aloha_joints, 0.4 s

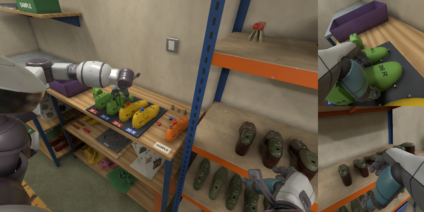R joints 72 80 -36 131 -131 49 -86, 689 -281 1082, 39 58 -72, 90 -38 19, 80, tips 21 8 153, 30 108 155, 6 108 154. L joints 102 80 -77 116 55 -112 148, 592 581 914, 19 8 -98, 39 -92 0, 63, tips 21 -17 154, 29 -101 155, 5 -99 155. Torso joints 389. Base. Camera 268 -335 1514, 47 68 -57, 84 -54 4
[1.781, 1.394, -1.351, 2.017, 0.968, -1.952, 2.577, 0.53, 0.021, -0.017, 0.154, 0.029, -0.101, 0.155, 0.005, -0.099, 0.155, 1.265, 1.389, -0.627, 2.292, -2.295, 0.848, -1.501, 0.67, 0.021, 0.008, 0.153, 0.030, 0.108, 0.155, 0.006, 0.108, 0.154, 0.389, 0.000, 0.000, 0.000]

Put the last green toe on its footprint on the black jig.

[1.759, 1.389, -1.356, 2.011, 0.961, -1.937, 2.597, 0.40, 0.026, -0.072, 0.135, 0.029, -0.062, 0.145, 0.006, -0.078, 0.149, 1.264, 1.389, -0.628, 2.292, -2.295, 0.847, -1.501, 0.67, 0.022, 0.008, 0.153, 0.030, 0.108, 0.155, 0.006, 0.108, 0.154, 0.390, 0.000, 0.000, 0.000]
